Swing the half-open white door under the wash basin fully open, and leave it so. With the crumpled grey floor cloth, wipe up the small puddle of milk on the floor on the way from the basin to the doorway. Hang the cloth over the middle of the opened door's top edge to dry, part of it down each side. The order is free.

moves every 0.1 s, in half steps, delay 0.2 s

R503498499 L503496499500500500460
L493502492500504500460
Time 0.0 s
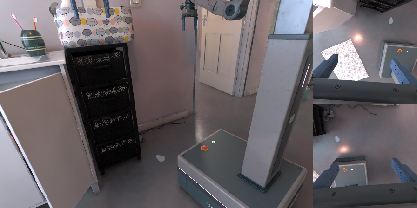C525 R560508584500600500580500560110e611484516 L439487437500600500580500560110e469436351

L478512479497510501460
L456528460495520502500
L433540443493528501472
L418552430490534501500
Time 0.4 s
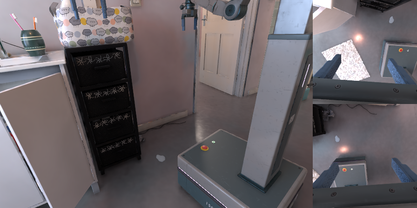C525 R560508584500600500580500560110e611484516 L437488435500600499582500558086e468435351

L406558421490538501500
L401560418489542503500
L399560417489542503500
L399560417489542503500
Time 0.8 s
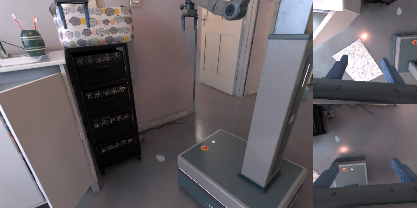C525 R560508584500600500580500560110e611484516 L424497425499600495591503541069e469433349

L401560418489542503500
L399560417491542504500
L399562417493542505500
L398562419495542509500
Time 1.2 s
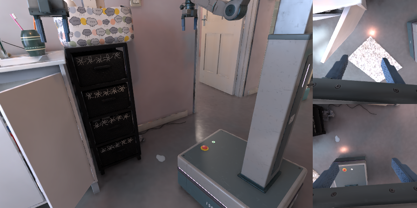C525 R560508584500600500580500560110e611484516 L407507412496599490598506519069e470437351

L397562421499544511500
L398562424499542513500
L399564426503542515500
L410570435504536514500
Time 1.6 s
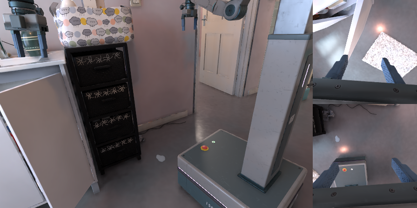C525 R560508584500600500580500560110e611484516 L390517399490599489599509496069e470443355

L429576447503530511500
L453582465502520508500
L476586482501512507500
L491584495
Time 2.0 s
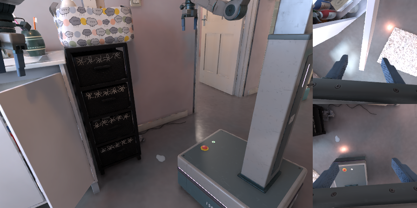C525 R560508584500600500580500560110e611484516 L376529389483598494596515477069e469449363

L498578499500502504464
L506558501499498502500
L516534500500492500500
L530514496501486498500
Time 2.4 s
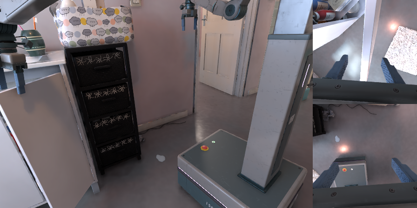C525 R560508584500600500580500560110e611484516 L374543387481598495595517473069e468454374

L542502491502478496500
L557496488503470495500
L569496490504464493500
L581496494505458491500
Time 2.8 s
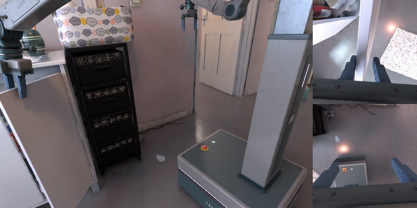C525 R560508584500600500580500560110e611484516 L378546386482598494597516481033e470457374

L586496497506454489493
L589496503506452489500
L589496508508452490500
L591498513508452490500
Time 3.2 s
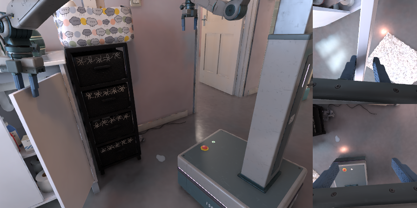C525 R560508584500600500580500560110e611484516 L390546385488599493599512504033e475456363

L588496519509452491500
L585496524509454491500
L580496528508454493500
L573496529508458493500
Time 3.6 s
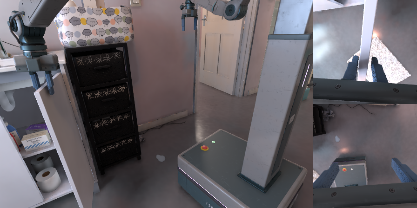C525 R560508584500600500580500560110e611484516 L403546387495600494595507531026e479453354

L563496530507462495500
L550496525506470497500
L539496521505478498500
L525496513504486497500
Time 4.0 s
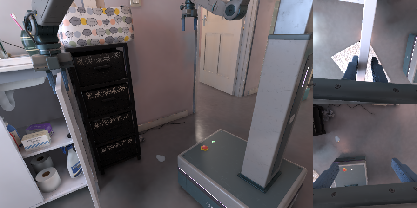C525 R560508584500600500580500560110e611484516 L415546392499600498586502552026e482451348

L514496508
hold
hold
hold
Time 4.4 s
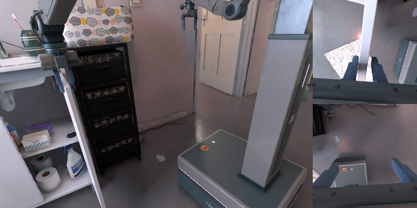C525 R560508584500600500580500560110e611484516 L418546394500600500581500558026e483450346

hold
hold
L504496497
L505494498
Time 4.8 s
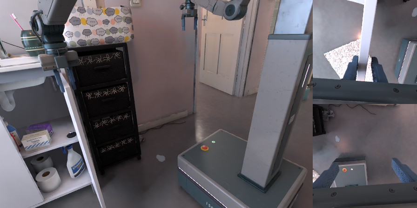C525 R560508584500600500580500560110e611484516 L418546394500600500581500559026e484450346

hold
hold
hold
hold
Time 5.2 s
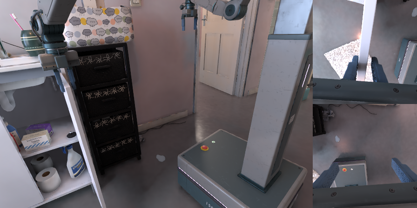C525 R560508584500600500580500560110e611484516 L419546394500600500581500558026e483450345

L505496503
L511496506
L514496508
L516496509
